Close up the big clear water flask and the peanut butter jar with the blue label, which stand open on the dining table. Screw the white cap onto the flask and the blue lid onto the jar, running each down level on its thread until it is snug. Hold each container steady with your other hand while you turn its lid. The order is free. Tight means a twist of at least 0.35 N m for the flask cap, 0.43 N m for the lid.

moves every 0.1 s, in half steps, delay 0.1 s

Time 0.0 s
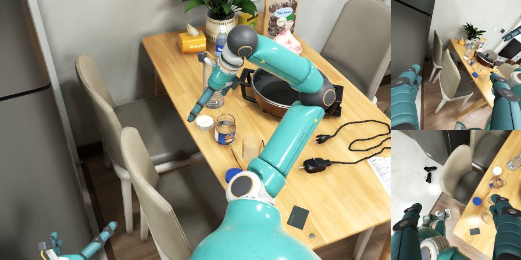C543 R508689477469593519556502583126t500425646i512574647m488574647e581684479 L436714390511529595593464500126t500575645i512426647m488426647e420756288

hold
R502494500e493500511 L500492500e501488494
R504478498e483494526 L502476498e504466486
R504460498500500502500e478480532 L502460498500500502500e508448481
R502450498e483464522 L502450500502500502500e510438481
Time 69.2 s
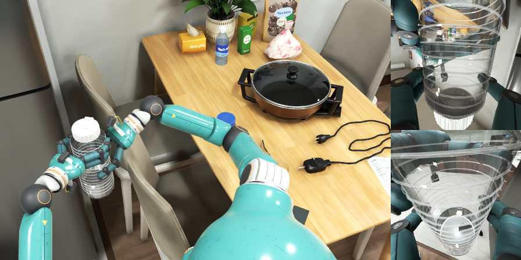C543 R427729457429535438434500575088t500445646i512548646m488551647e532746498 L429707461537509592407500537080t500550645i512453646m488453646e421737341

Rt500505500i500501500m500501500
Rt500505500
Rt500508501i500491500m500491501
Rt500518500i500481499m500482500
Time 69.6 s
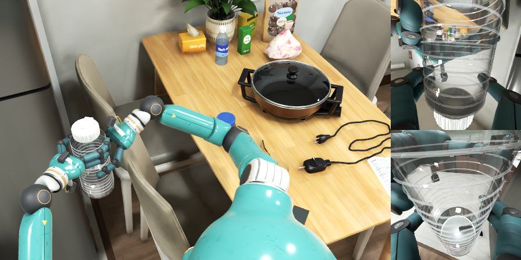C543 R427729457429535438434500575085t500449646i512549646m488552647e532746498 L429707461537509592407500537080t500550645i512453646m488453646e421737341

Rt500527498i500474498m500475499
Rt500527497
Rt500528497i500476497m500476498 Lt500480500i500518499m500517499
Rt500527497 Lt500493500i500506500m500506500
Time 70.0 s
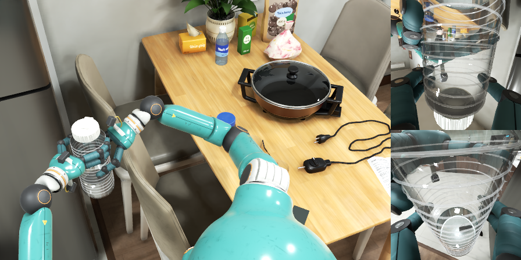C543 R427729457429535438434500575081t500450646i512547647m488550647e532746498 L429707461537509592407500537080t500550645i512453646m488453646e421737341

L499498497t500501500i500499500m500499500
Lt500502500i500498500m500498500
L500498496t500503500i500497500m500497500
Lt500504500i500497500m500496500
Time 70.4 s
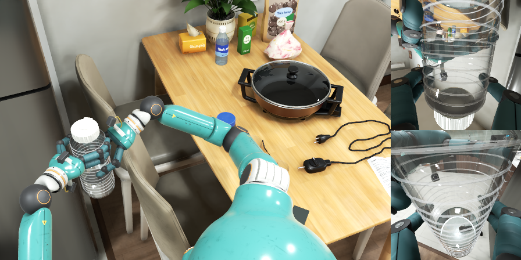C543 R427729457429535439434500575081t500450645i512547647m488550647e532746498 L429707461537508592407499537085t500553645i512450646m488451646e421737341

L500500496t500513500i500488500m500488500
L497500490t500513500i500486500m500486500
R504496506 L495500485t500509501i500489500m500489500
R516498532500502500500 L489498472i500496500m500495500
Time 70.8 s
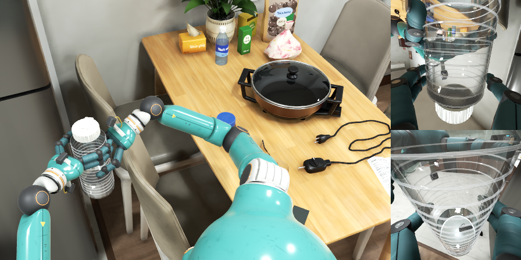C543 R427729458429535438434500575081t500450645i512547647m488550647e533746498 L428707459537509592407499537112t500566645i512437647m488437647e420737339

R527502564502504501500 L484496457t500500501
R541504589500514500500e553504501 L480496445t500499500
R551506601500522500500 L477494438t500499500
R554506604500528500500 L476494439
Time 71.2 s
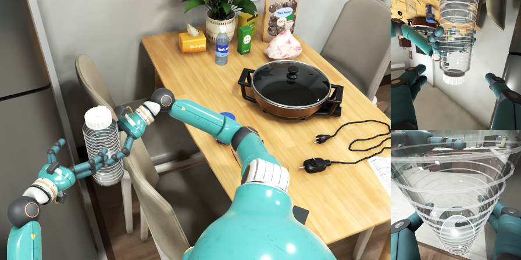C543 R435731476424535446442500582081t500450645i512547647m488550647e544747498 L424706447537509593407499537112t500565646i512436647m488436647e419738329

R556506605500534500500 L480494447
R557506603500536500500 L490498470
R557506603500538500500
R558506606500540500500 L500500500
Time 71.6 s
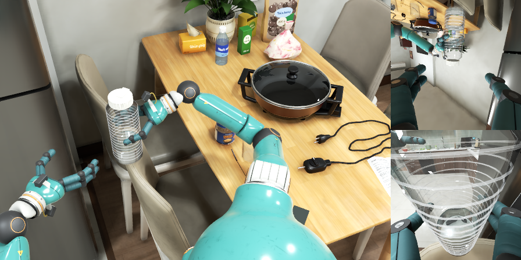C543 R446732497413535465463500593081t500450645i512547647m488550647e557747497 L421705440537509592407499537112t500565646i512436647m488436647e418738324

R557506603500542500500
R557506601500544500500
R557506601500544500500
R560508600500544500500e540504481 L500500500
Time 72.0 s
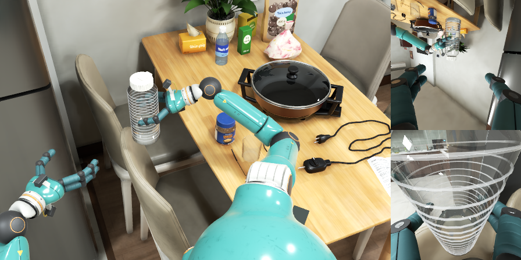C543 R460735523406534498498500600081t500450645i512547647m488550647e573747492 L421705440537509592407499537112t500565646i512436647m488436647e418738324

R560508600500546500500e534504483
R560508600500546500500e529502486
R559508598501546498500e523500490
R561508598501546498500
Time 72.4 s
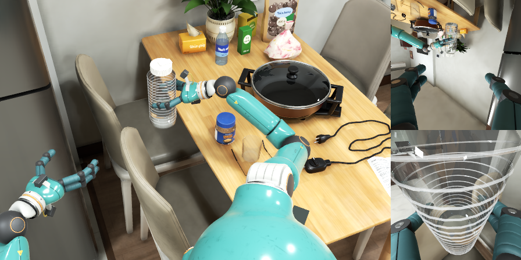C543 R472737544410534526528500596081t500450645i512547647m488550647e578748489 L421705440537509592407499537112t500565646i512436647m488436647e418739324

R561512598500546500500
R561512598500544500500
R561518597500542500500e490510498
R561524597500542500500
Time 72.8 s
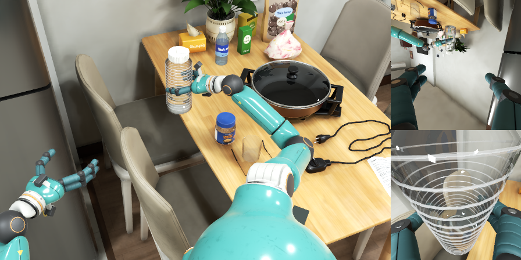C543 R488740570426535558562500579081t500450645i512547647m488550647e580749488 L421705440537509592407499537112t500565646i512436647m488436647e418738324

R560530594500540500500
R562536590500536500500
R562540588500534500500
R562546588501532498500e465514508
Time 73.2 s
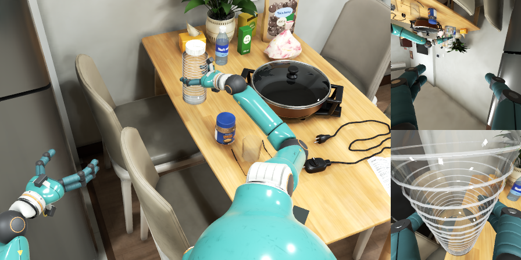C543 R500747588442535574579501561081t500450645i512547647m488550647e577751488 L421705440537509592407499537112t500565646i512436647m488436647e418738324

R561550586501528498500
R559556581500524500500
R555562575500520500500
R536572550500514500500
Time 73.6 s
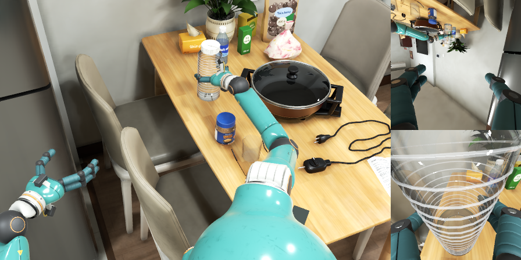C543 R516762609460535585591501542081t500450645i512547647m488550647e568752492 L421705440537509592407499537112t500565646i512436647m488436647e418738324

R518572526
R505554508
R501530503
R498518499
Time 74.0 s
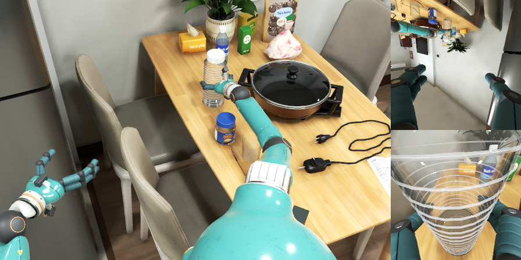C543 R519774613462534586592500540081t500450645i512547647m488550647e565753492 L421705440537509592407499537112t500565646i512436647m488436647e418738324

R498514499
R498508499
hold
hold
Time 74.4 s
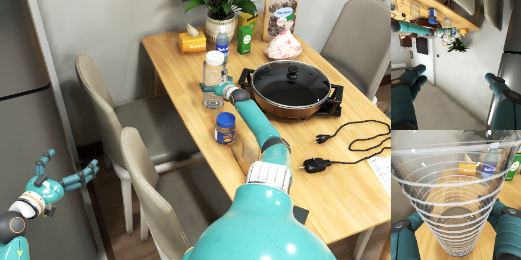C543 R518775613462534586591500540081t500450645i512547647m488550647e564753492 L421705440537509592407499537112t500565646i512436647m488436647e418738324

hold
hold
hold
L501500503
